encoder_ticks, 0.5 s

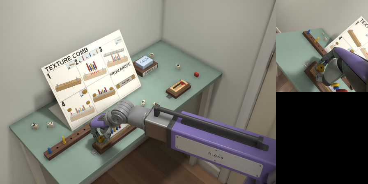R joints -8 86 63 -4 -50 5, 694 93 59, -2 -1 -100, 100 7 -2, 29, tips 14 25 122, 24 69 123, 5 69 123, -8 28 67, -17 31 58. Torso joints 664. Base. Camera 115 638 1030, 43 -60 -68, -81 -59 0
1961,3021,63,2008,1483,2107,29,14,25,122,24,69,123,5,69,123,-8,28,67,-17,31,58,664,0,0,2048

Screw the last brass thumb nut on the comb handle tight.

2053,3025,107,2407,1315,1367,29,15,25,122,24,69,123,6,69,123,-8,31,77,-18,32,68,664,0,0,2048
